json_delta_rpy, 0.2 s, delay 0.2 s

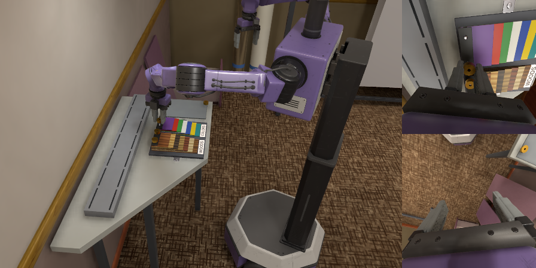R 383 -291 258, 0 0 -100, 62 79 0, 94. L 552 237 81, 0 0 -100, -99 -12 0, 25. Base. Camera -114 1199 935, 34 -70 -63, -89 -45 2

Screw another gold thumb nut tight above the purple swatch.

{"left": {"position": {"x": 0.2, "y": 0.0, "z": -4.3}, "grip": 0.18}}
